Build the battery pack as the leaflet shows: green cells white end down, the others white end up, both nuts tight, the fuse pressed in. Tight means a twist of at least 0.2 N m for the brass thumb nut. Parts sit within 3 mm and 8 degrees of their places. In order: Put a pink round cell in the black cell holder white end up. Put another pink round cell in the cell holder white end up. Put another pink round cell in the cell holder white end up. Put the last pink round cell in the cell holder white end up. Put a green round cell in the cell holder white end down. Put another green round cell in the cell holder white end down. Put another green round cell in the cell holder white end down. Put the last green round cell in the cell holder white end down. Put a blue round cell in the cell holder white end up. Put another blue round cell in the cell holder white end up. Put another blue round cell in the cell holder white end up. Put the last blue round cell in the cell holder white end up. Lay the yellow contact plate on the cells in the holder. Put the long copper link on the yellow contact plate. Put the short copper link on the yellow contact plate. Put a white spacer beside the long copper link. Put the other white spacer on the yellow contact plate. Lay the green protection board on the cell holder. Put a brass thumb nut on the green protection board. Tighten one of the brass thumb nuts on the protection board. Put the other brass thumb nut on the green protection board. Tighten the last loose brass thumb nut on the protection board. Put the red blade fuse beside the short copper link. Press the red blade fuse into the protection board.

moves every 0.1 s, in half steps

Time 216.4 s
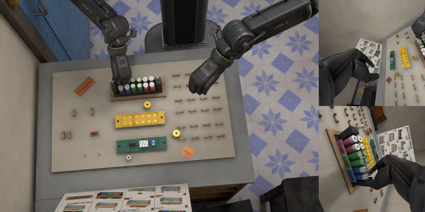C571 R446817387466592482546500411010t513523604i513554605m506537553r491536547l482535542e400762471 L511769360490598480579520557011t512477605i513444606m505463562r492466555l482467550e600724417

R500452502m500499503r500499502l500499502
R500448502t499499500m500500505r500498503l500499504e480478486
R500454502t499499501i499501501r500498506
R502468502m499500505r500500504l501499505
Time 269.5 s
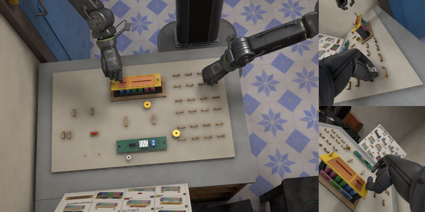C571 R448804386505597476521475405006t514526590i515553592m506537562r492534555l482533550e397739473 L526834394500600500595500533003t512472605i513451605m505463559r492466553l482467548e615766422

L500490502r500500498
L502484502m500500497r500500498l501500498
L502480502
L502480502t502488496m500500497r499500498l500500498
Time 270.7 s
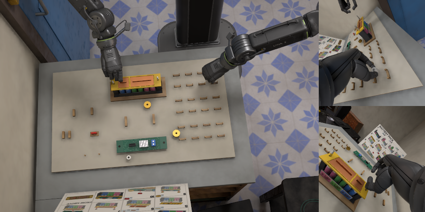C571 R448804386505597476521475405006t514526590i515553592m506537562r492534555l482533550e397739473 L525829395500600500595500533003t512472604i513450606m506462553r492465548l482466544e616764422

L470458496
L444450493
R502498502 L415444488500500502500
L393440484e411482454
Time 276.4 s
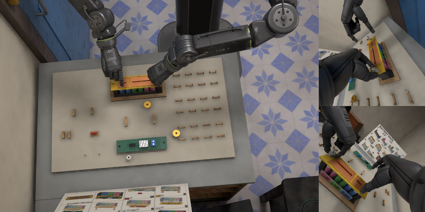C571 R448804386505597476521475405039t513503606i513573605m506537562r492534555l482533550e397739473 L479815387499600499594501533006t512474605i513449606m506462553r492464547l482465543e574763411

Rt500504498i500488500 Lt500505500i499494500m500500501r500500501l500500501
Rt500508499i500489500 Lt500506499i499491499m500501504r500500503l500500502
Rt500510500i500494500 Lt500503500m500501503r500501503l500501503
Rt499511500i500495500 L502500502t500501500i500497500m500501506r500501506l501502504
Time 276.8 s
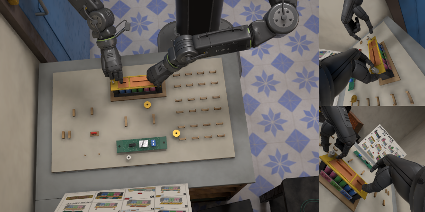C571 R448804386505597476521475406027t513509604i513561606m506537562r492534555l482533550e397739473 L479815387499600499594501533013t512479605i513443605m506463555r492465549l482465544e574764411

Rt499511500 Li500501500m500500505r500501504l500501503
Rt500501499i500496499 Lm500500505
Rt501505499i501492498m500500498r500500498l500500499 Lm500500502r500500502l500500501
Rt500503500i499500500m499500500r500500501l500500501 Li500501500m500500502l500500501
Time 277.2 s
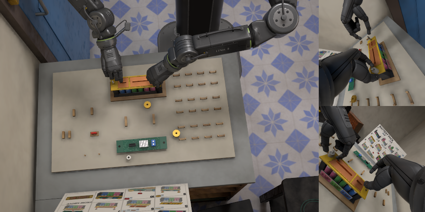C571 R448804386505597476521475405016t513517604i513556605m506537562r492534555l482533550e397739473 L479815387499600499594502533014t512479605i513442605m506463561r492466553l482466548e574764411

Rt500503500i500499500r500499500l500500501 Ll500500501
Rt500506499i500496499m500500498r500500499l500501499 Lr500500501l500500501
R502498500t500499500i500502500m500500501r499500500l500501500 L502496502l501501502
R504502491500498502500t500500501m500500501r500500501l501500500 L504482503
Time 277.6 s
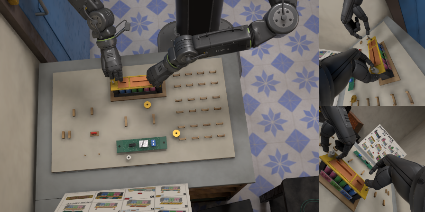C571 R448804386505597476521475405009t513523604i513552604m505537561r492534554l482533549e397739473 L479815387499600499594502533013t512479605i513443605m506463562r492466555l482467549e574764411

R505506476501494504500l500499501 L504464503
R507510454501486506500r500500501 L504438503
R509516434502480511500t500501500 L502420502
R510520414503470515500 L502432500
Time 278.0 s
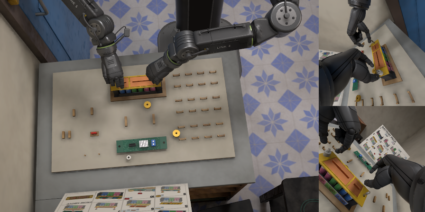C571 R448806379504597477528477407013t513521605i513556605m505537563r492534556l482532550e397741466 L479807387499600499594502533013t512479605i513443605m506463562r492466555l482468550e575760410

R513522401502464519500
R514524395502458523500e532506386
R514524395501454525500
R512522394499452528500
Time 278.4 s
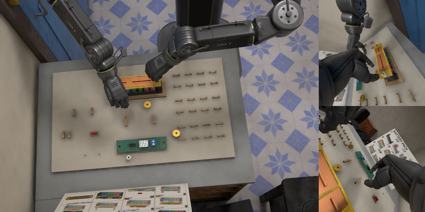C571 R450811365499598480548483414012t513522605i513556605m505537563r492534556l482532550e402742448 L479802387499600499594502533013t512479605i513443605m506463562r492466555l482468550e575757409

R512522396497450528500
R512520394493452527500
R510520394491452527500
R513524392489454526500
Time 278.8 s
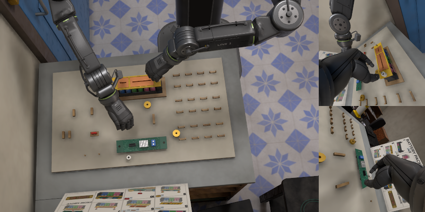C571 R451815347490597477572491431012t513522605i513557605m505537563r492534556l482532550e411742431 L479802387499600499594502533013t512479605i513443605m506463562r492466555l482468550e575757409

R514528395488458522500
R515532403488464518500
R512532417491472515500
R509532441492480511500
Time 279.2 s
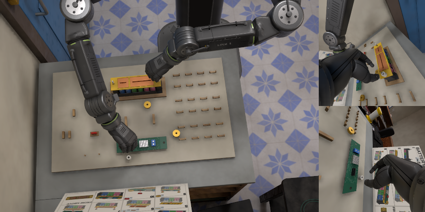C571 R453820327484593468587498452012t513522605i513557605m505537563r492534556l482532550e425752418 L479802387499600499594502533013t512479605i513443605m506463562r492466555l482468550e575757409

R507530465495488507500
R505522485
R503512496
hold
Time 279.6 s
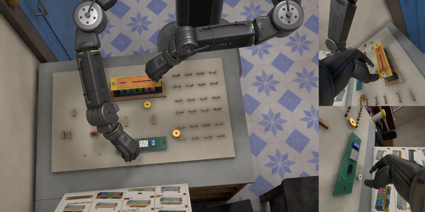C571 R453824322484592465590500456012t513522605i513557605m505537563r492534556l482532550e432757415 L479802387499600499594502533013t512479605i513443605m506463562r492466555l482468550e575757409

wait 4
R501496504
hold
R503496505
R503496505
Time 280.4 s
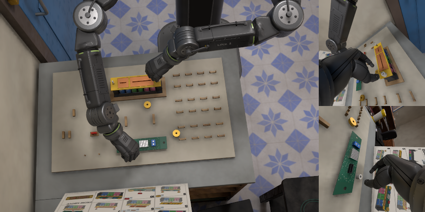C571 R453825322483592465590500456012t513522605i513557605m505537563r492534556l482532550e432757415 L479802387499600499594502533013t512479605i513443605m506463562r492466555l482468550e575757409

hold
hold
R501508504
R501520506
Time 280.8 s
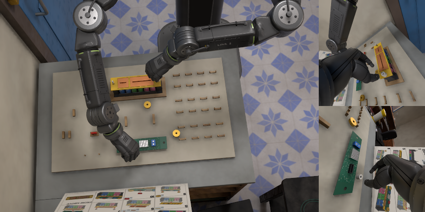C571 R453825322483592465590500456012t513522605i513557605m505537563r492534556l482532550e432758415 L479802387499600499594502533013t512479605i513443605m506463562r492466555l482468550e575757409

R501532506
R503538507
R503536505
R501528504
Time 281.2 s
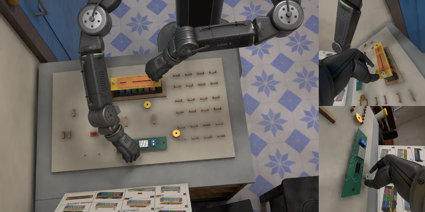C571 R453832322483592465590500456012t513522605i513557605m505537563r492534556l482532550e434762414 L479802387499600499594502533013t512479605i513443605m506463562r492466555l482468550e575757409

R503516505
hold
hold
hold
Rt500504500i500499501
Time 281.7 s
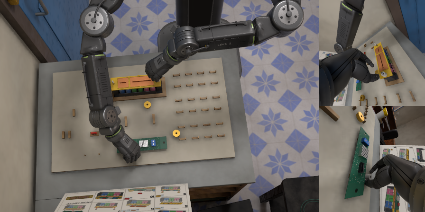C571 R453833322483592465590500456012t513522605i513557605m505537563r492534556l482532550e436763414 L479802387499600499594502533013t512479605i513443605m506463562r492466555l482468550e575757409

Rt500506500i500497501
Rt500506500i500496500
Rt500506500i501493500
Rt500505500i501493500
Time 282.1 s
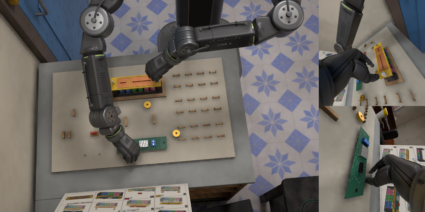C571 R453833322483592465590500456005t513528605i513553606m505537563r492534556l482532550e436763414 L479802387499600499594502533013t512479605i513443605m506463562r492466555l482468550e575757409

Ri500496500
Rt500505498i500495498m500500499r500500499
Rt501510496i501491496m500500497r500500498l501500498
Rt501512496i502489496r500500497
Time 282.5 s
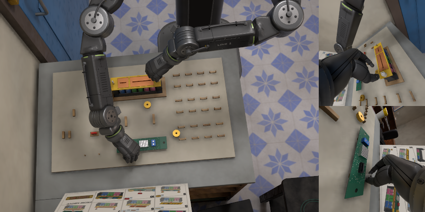C571 R453833322483592465590500456002t513529605i513551605m505537561r492534554l482532549e436763414 L479802387499600499594502533013t512479605i513443605m506463562r492466555l482468550e575757409

R502492502t501513496i502489496m500500497
R502488502t501512496m500500497r500500498l501500498
R501482504r500500498
R501478504m500500497r500500498l500500498
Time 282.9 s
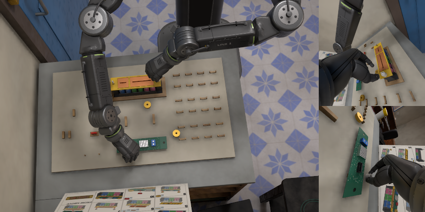C571 R453832322483592465590500456002t513529604i513551605m505537558r492534552l483532547e435763414 L479802387499600499594502533013t512479605i513443605m506463562r492466555l482468550e575757409

R503478505
R503482505500498500500m500500497r500500498l500500498
Re501490494
hold
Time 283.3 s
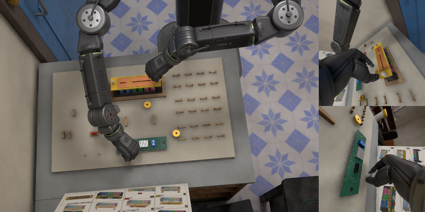C571 R453830322483592465590500457002t513529604i513551605m505537555r492533550l482533545e433761415 L479802387499600499594502533013t512479605i513443605m506463562r492466555l482468550e575757409

Rm500500498r500501498l500501498 L502498502
R502496502
hold
hold
Rt502511496m500501499r500501499l500501499
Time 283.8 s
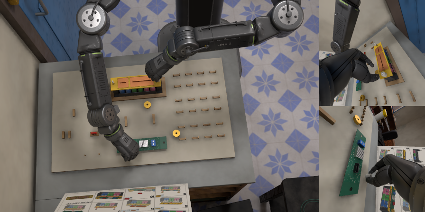C571 R453829322483592465590500457002t513529604i513551605m505537553r492534548l482534543e433760414 L479802387499600499594502533013t512479605i513443605m506463562r492466555l482468550e575757409

hold
R503490507
R502476511
R497462526
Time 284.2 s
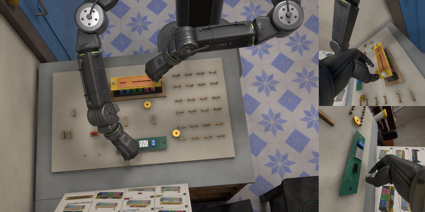C571 R453828323483592465590500457003t513529604i513551605m505538552r492535547l482534543e432759415 L479802387499600499594502533013t512479605i513443605m506463562r492466555l482468550e575757409

R492454553
R484450584
R478448616500500498500
R474448636499498496500
